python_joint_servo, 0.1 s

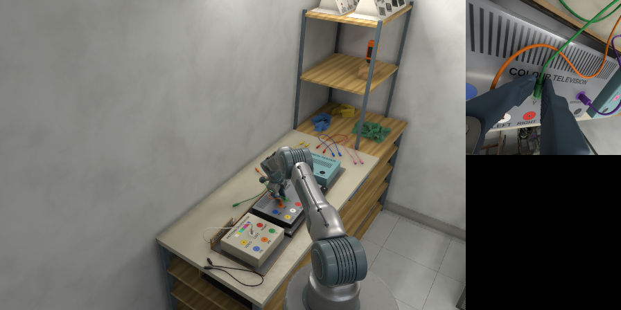R joints 63 76 55 -29 40 155, 308 -718 75, -19 -32 -93, -26 -90 36, 16. Torso joints 337. Base. Camera 83 805 1325, 25 -80 -55, -96 -29 -2
arm.servo_j([1.101, 1.327, 0.960, -0.506, 0.700, 2.704])
arm.gripper.move(0.016)
torso.move(0.337)
base.move(0.000, 0.000, 0.000)

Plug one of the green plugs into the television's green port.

arm.servo_j([1.101, 1.329, 0.965, -0.515, 0.692, 2.713])
arm.gripper.move(0.007)
base.move(0.000, 0.000, -0.001)
